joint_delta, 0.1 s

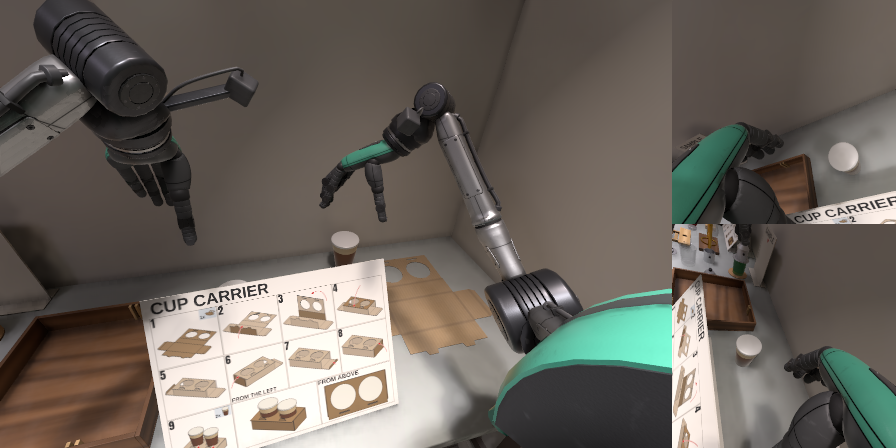R joints 40 42 4 98 72 -105 -13, 477 -313 351, -11 16 -98, 82 57 0, 96, tips 15 -12 123, 21 106 124, 4 106 125, -13 107 122, -28 104 102. L joints 85 11 -59 95 45 -108 64, 496 -36 410, 0 -1 -100, -100 0 0, 96, tips 15 12 123, 21 -106 124, 4 -106 125, -13 -107 122, -28 -104 102. Torso joints 328. Base. Head -31 31. Camera 99 -41 625, 71 -44 -55, -51 -86 3

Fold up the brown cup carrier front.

R497502505495503501494500t500500500i500500500r500500500 L503492496493498499501500 B501473491
